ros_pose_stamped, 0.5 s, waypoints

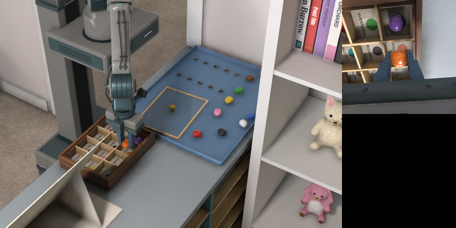R 478 -419 63, 0 0 -100, 100 2 0, 27. Base. Camera 1302 -1418 1291, -42 63 -65, 84 55 0
pose: {position: {x: 0.4780, y: -0.4192, z: 0.0634}, orientation: {x: -0.701, y: -0.713, z: -0.002, w: 0.000}}
gripper: {position: 0.0275}
base: {forward: 0.0000, left: 0.0000, turn_left: 0.000}

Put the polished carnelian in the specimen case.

pose: {position: {x: 0.4780, y: -0.4182, z: 0.0300}, orientation: {x: -0.703, y: -0.711, z: -0.002, w: 0.000}}
gripper: {position: 0.0242}
